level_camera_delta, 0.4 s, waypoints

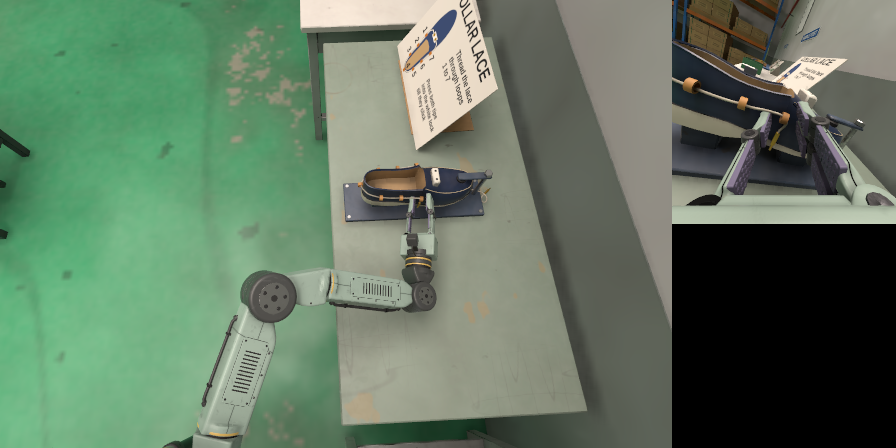R 223 910 406, 12 0 99, 91 -40 -11, 32. Base. Camera 1024, 0 93 36, 100 0 0

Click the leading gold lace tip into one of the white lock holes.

R502502499501500510500
